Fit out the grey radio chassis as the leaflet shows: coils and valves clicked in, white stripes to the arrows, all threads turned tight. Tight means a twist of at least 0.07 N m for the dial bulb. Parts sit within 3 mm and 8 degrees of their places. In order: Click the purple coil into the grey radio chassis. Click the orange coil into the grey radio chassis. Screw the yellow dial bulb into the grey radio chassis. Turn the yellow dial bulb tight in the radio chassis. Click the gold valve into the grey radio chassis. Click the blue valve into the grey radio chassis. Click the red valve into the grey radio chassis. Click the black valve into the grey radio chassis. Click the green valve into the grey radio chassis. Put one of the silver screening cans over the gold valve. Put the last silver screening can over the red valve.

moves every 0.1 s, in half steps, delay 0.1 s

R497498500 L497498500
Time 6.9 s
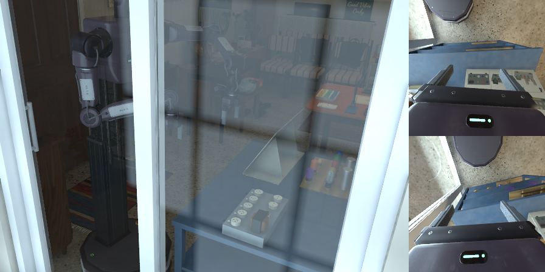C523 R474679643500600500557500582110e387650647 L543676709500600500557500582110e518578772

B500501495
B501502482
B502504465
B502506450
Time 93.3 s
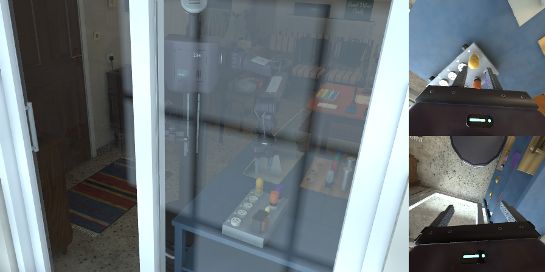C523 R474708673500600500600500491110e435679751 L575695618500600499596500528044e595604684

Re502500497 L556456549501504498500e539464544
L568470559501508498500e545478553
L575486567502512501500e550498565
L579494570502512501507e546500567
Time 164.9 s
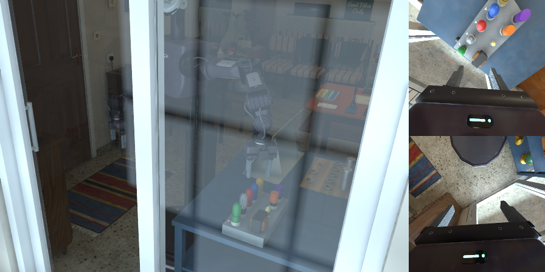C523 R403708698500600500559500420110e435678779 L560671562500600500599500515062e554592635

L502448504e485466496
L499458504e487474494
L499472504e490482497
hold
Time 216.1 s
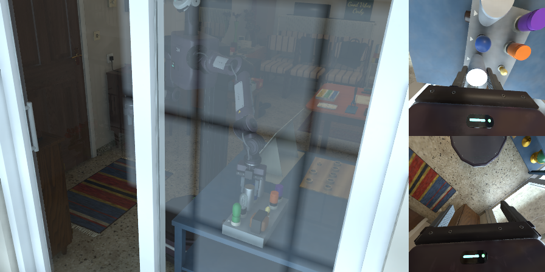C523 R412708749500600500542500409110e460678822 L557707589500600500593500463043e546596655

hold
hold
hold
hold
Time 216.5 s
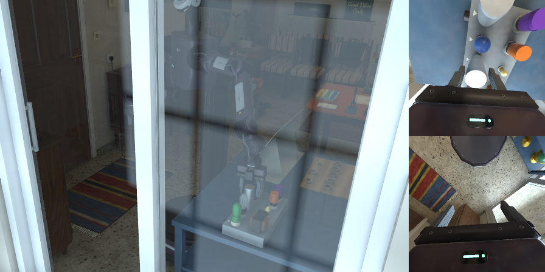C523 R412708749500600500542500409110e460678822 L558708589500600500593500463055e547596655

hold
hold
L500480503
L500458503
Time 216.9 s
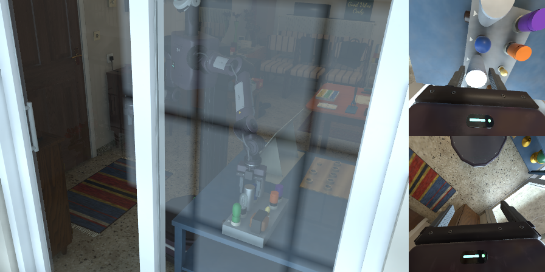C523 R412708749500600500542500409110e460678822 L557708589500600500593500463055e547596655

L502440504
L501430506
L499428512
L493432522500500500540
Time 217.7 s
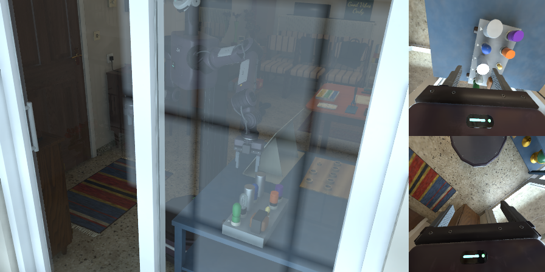C523 R412708749500600500542500409110e460678822 L554683600500600499593499463077e556578667

L478486557
L486492537
L494496518
hold
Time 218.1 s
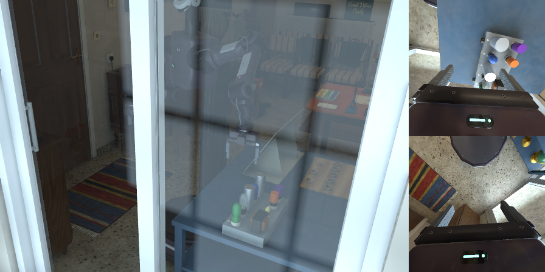C523 R412708749500600500542500409110e460678821 L550681610500600500593500463109e561573675

hold
L502498504
hold
hold
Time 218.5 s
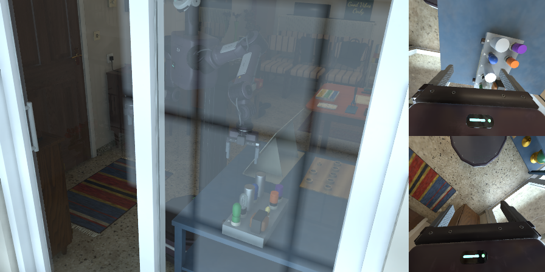C523 R412708749500600500542500409110e460678821 L550681610500600500593500463109e561572675

hold
hold
hold
hold
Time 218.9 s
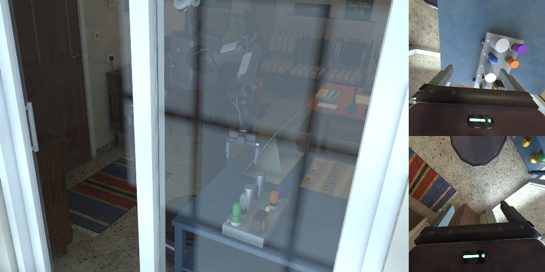C523 R412708749500600500542500409110e460678821 L550681610500600500593500463109e561572675

hold
hold
hold
hold
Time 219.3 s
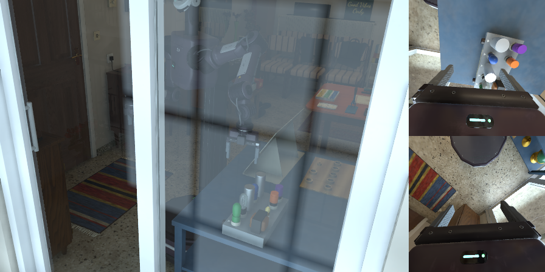C523 R412708749500600500542500409110e460678821 L550681610500600500593500463109e561572675

done
